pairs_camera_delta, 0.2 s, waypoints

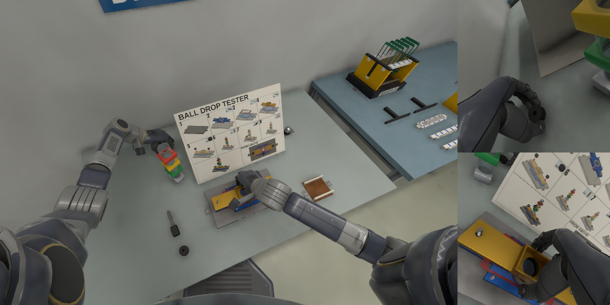R 59 145 719, -1 58 82, -37 -76 53, 64, tips 15 7 124, 24 86 125, 6 86 126, -10 41 61, -22 40 55. L -285 -9 868, 0 56 83, -80 50 -34, 25, tips 15 -26 124, 24 -66 125, 6 -66 125, -10 -40 64, -21 -39 57. Base. Head 0 56. Camera 734, 0 -56 -83

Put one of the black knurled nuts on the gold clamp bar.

R: position x=+1 y=-19 z=-24 rotation rx=+0.5 ry=+0.4 rz=-0.3 grip=+1 thumb thumb_x=+0 thumb_y=-1 thumb_z=+0 index index_x=+0 index_y=+0 index_z=+0 middle middle_x=+0 middle_y=+0 middle_z=+0 ring ring_x=+0 ring_y=+0 ring_z=+2 little little_x=+1 little_y=-1 little_z=+3 | L: position x=+1 y=-3 z=-4 rotation rx=+0.1 ry=+0.0 rz=-0.5 grip=-15 thumb thumb_x=+1 thumb_y=-7 thumb_z=-2 index index_x=-1 index_y=+3 index_z=-1 middle middle_x=+0 middle_y=+3 middle_z=-1 ring ring_x=+0 ring_y=+0 ring_z=-5 little little_x=+1 little_y=-1 little_z=-3 | base forward=+0 left=+0 turn_left=+0.0 | head pan=+0.3 tilt=-0.2
